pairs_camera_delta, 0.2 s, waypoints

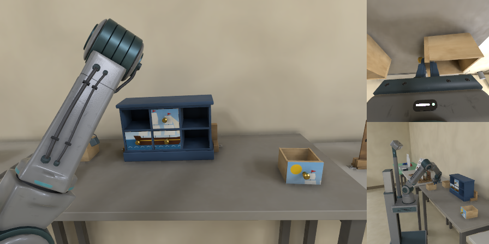R -437 145 799, -48 84 25, 2 29 -96, 9. Base. Camera 416, -5 -95 -30

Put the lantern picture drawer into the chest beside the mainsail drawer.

position x=+5 y=-9 z=-5 rotation rx=+0.0 ry=+2.2 rz=-0.5 grip=-9 | base forward=+0 left=+0 turn_left=+0.0
